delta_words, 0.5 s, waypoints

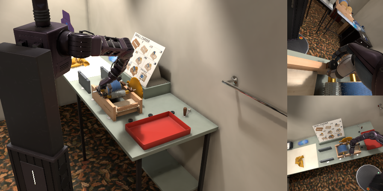R -227 835 1599, 0 100 0, -100 0 -9, 37, tips 13 14 105, 20 64 106, 5 64 105, -9 34 56, -18 33 50. Base. Camera 963, 1 47 88, 100 -1 0

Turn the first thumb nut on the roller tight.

R right 0 tipaway 0 close 15t500508500i500489500m500492500r500500500l500500500 B500500500
